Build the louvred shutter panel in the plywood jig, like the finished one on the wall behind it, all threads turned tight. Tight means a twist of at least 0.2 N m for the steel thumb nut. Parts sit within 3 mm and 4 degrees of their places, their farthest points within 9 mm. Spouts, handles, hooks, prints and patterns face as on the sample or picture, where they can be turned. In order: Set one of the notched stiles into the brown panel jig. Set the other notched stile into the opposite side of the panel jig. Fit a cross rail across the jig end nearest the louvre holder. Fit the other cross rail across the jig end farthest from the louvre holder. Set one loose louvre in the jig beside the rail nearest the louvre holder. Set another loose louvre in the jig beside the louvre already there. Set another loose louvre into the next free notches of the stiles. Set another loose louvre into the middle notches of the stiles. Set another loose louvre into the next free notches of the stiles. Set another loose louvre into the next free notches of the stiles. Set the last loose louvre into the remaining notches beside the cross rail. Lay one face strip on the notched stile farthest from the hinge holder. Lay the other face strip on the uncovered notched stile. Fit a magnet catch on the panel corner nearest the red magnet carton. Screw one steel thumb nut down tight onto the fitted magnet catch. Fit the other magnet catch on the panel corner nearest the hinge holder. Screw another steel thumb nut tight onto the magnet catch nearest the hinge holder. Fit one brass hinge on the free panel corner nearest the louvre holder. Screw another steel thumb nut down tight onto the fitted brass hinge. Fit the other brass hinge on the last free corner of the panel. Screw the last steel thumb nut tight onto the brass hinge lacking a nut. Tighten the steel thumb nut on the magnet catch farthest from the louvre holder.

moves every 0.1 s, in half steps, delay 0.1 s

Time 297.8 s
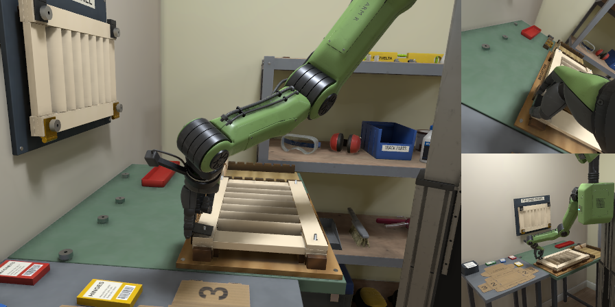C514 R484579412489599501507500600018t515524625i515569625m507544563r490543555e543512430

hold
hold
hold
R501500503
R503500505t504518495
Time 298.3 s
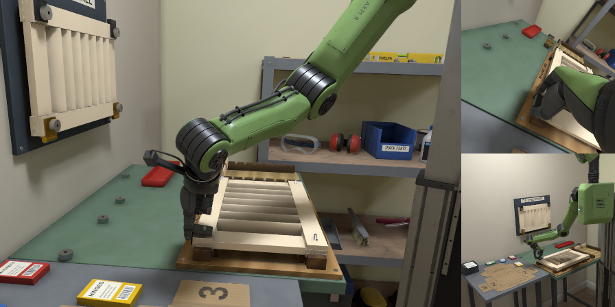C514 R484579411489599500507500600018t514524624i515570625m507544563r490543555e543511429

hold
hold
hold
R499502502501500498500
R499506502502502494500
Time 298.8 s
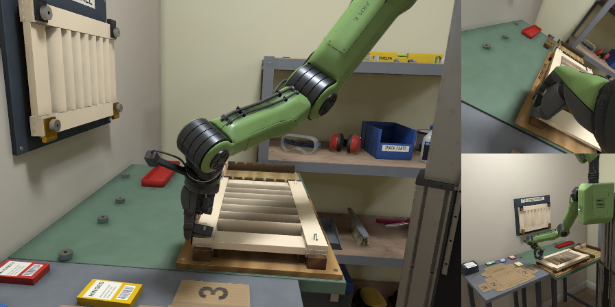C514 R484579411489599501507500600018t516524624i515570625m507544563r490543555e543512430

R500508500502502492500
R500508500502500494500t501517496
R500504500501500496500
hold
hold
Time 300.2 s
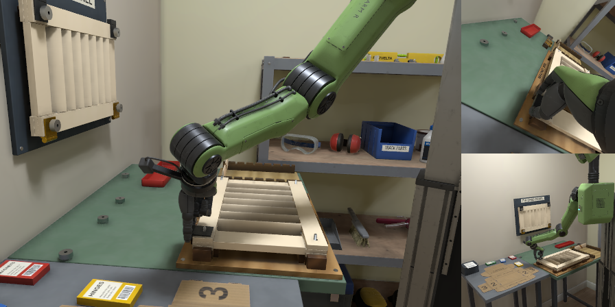C514 R484581412494600503507498600018t516524625i515569625m507544563r490543555e542511427

R501500504
hold
hold
R501500498
R499500496498500499500
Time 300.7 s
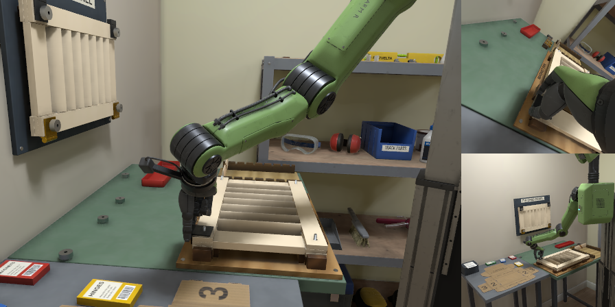C514 R484581413494600503508497600018t517524625i515569625m507544563r490543555e542511427

R501500492t499519495i502484496
R501500490
hold
hold
Rt502517496i503482495
hold
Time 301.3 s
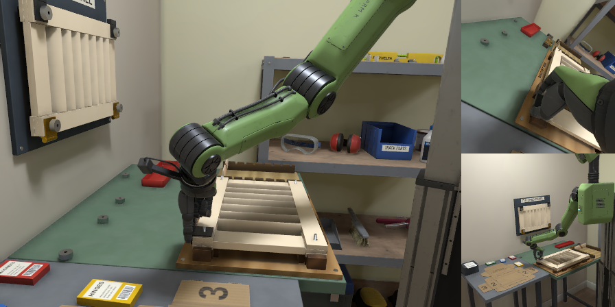C514 R484581411494600502508498600017t514525624i515570625m507544563r490543555e542511426

hold
R499500502
R501498504
R501498504
hold
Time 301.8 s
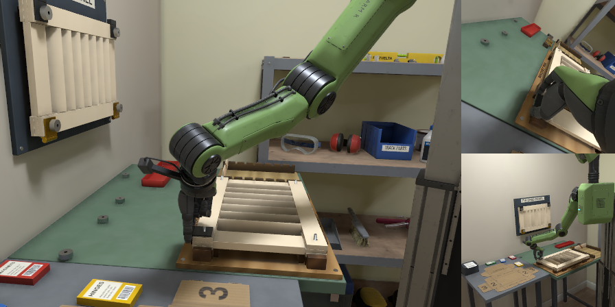C514 R484581411494600502508498600018t515524624i516570625m507544563r490543555e542511427

hold
hold
Rt501509498i500491498
Rt501500500i500499500
Rt500498500i500501500
Rt500497500i501503500
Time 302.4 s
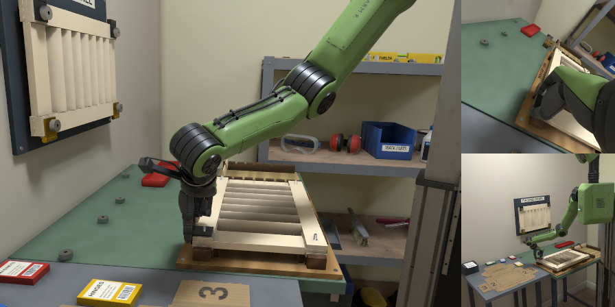C514 R484581412494600502508498600020t515523625i515571626m507544563r490543555e542511427

Rt500497500i501504500
Rt500494500i500506500m500499503r500499503
Rt500495500i499504500m500500506r500498506
Rm500499507r500497507
Rm500500506r500498506
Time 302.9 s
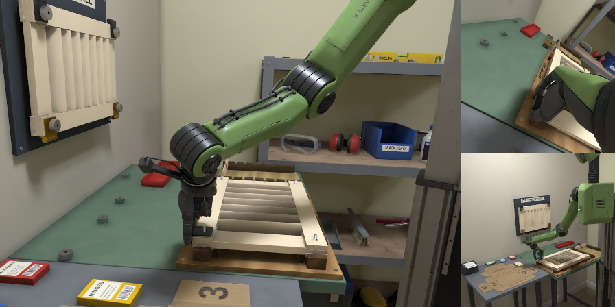C514 R484581412494600502508498600029t515517624i515577625m507544567r490541560e542511427

Rm500500505r500499505
Rr500500503
Rm500500502
hold
hold
R500482500502500501500
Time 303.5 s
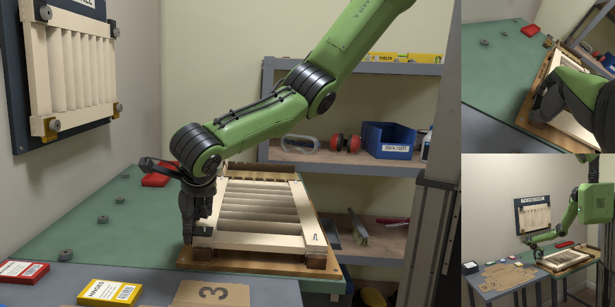C514 R484581412494600502508498600029t515516624i515577625m507543574r490540566e542511427

R500466500504500501500
R502472501
hold
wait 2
Ri500502500m500500501
Rt500494501i501509501m499501512
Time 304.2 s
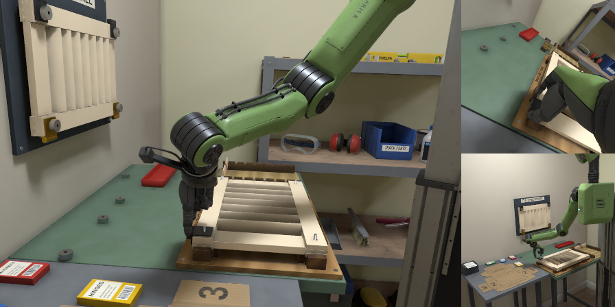C514 R484576412493600504508496600029t515516624i515577625m507543574r490540566e542511429

Rt500483501i504516501m498510532
Rt500476499i505523499m499539546
Rt501479498i506519498m501559537
Ri505512498m502544518
Rm501525502
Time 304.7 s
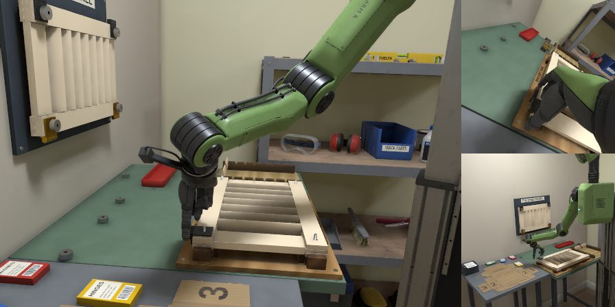C514 R484576412493600504508496600082t515493624i520602625m505578623r490540566e542511429

Rm500511499
Rt500499500
hold
hold
R484482497500492500500t500513501i500492501m500491500
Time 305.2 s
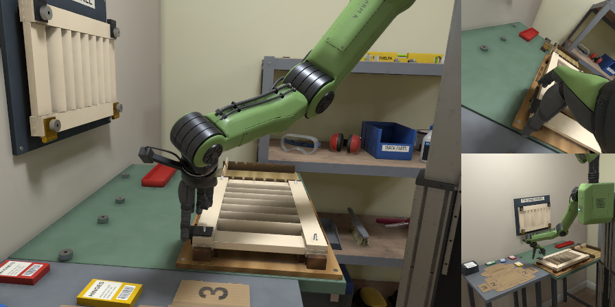C514 R484576412493600504508496600096t515488623i523606624m506606625r490540566e542511429

R464462495499484497500t500514501i500488501m500488500
R450444492499478496500t500514501i500487500m500488500
R444434492500474494500i500489500m500488500
R438426491500470494500i500488500m500488500
R440424491499470496500t500502498i500488500m500488500
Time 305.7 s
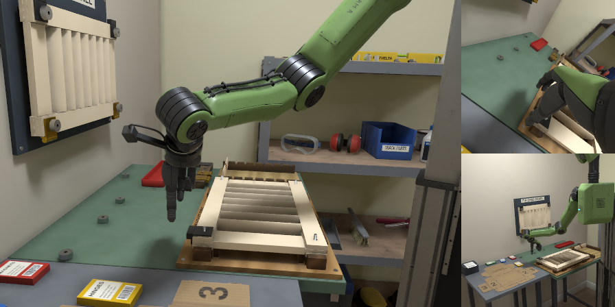C514 R475565410496600503492497600072t515504626i523590625m506592625r490540566e536506429

R442422490499470496500t500508499i500488500m500488500
R444424490501468496500t500511500i500489500m500488500
R442426492501468496500t500511500i500495500m500495500
R442426492501468498500t500511500i500496500m500495500
R442426490501468498500t500503500
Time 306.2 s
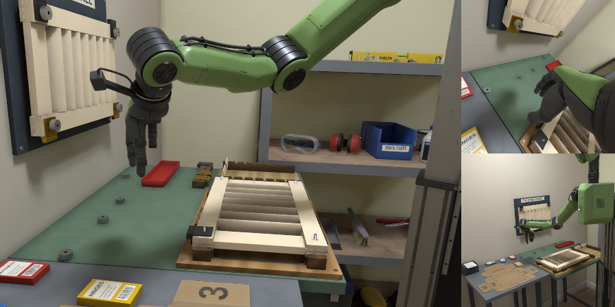C514 R459544408500600502463498593044t515514624i523573625m506574625r490540566e527498430

R444424490503468499500t500501500
R446426491503466499500t500501500i500499500
R451430490502468501500t500509499i500496499m500496499r500500499
R460442493502474501500t500502500i500499500m500499500r500500501
R472458495502482501500t500501500i501501500m500501500
